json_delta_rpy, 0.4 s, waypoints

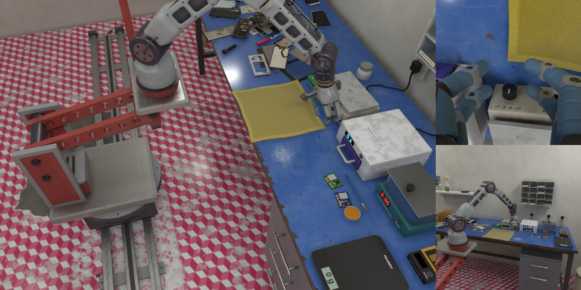R 869 -376 816, 18 -11 -98, -7 99 -12, 43, tips 18 -31 147, 18 28 147, -18 31 147, -18 -30 147. Base. Camera 288 -1199 1784, 13 63 -77, 97 -24 -3

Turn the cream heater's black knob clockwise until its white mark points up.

{"arm": {"position": {"x": -43.7, "y": 11.8, "z": 67.2}, "rotation": {"roll": 0.1, "pitch": 0.1, "yaw": 0.0}, "grip": 0.36, "thumb": {"thumb_x": 0.0, "thumb_y": 0.4, "thumb_z": -0.1}, "index": {"index_x": 0.0, "index_y": 3.3, "index_z": -0.4}, "middle": {"middle_x": 0.0, "middle_y": -0.2, "middle_z": 0.3}, "ring": {"ring_x": 0.0, "ring_y": -0.3, "ring_z": -0.4}}, "base": {"forward": 0.0, "left": 0.1, "turn_left": 0.0}}
